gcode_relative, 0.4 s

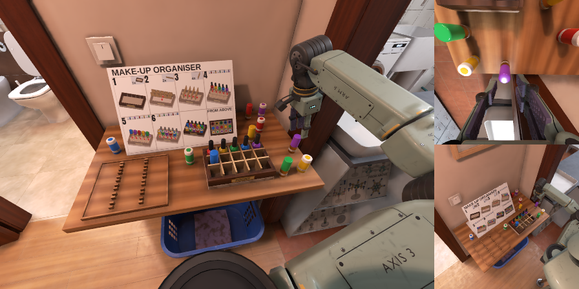R 700 -276 106, 5 -25 -97, 98 21 0, 37. Base. Camera 238 1 476, 72 1 -70, 1 -100 0

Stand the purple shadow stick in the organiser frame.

G91 G1 X-4.1 Y0.0 Z-27.7 A0.0 B0.0 C0.0 S37.9
